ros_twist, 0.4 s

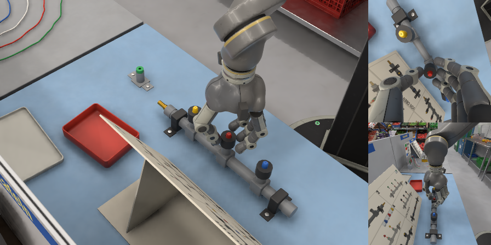R 602 -314 103, 0 0 -100, -57 82 0, 32, tips 0 -27 175, 30 18 176, 0 29 179, -30 19 176. Camera 1212 -143 865, -60 -27 -76, -44 90 3

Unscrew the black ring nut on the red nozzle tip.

twist: {linear: {x: 0.000, y: 0.000, z: -0.001}, angular: {x: 0.00, y: 0.00, z: -1.96}}
gripper: {position: 0.043}
thumb: {thumb_x: 0.000, thumb_y: -0.017, thumb_z: 0.000}
index: {index_x: 0.000, index_y: 0.025, index_z: 0.005}
middle: {middle_x: 0.000, middle_y: 0.005, middle_z: 0.000}
ring: {ring_x: 0.000, ring_y: 0.025, ring_z: 0.005}
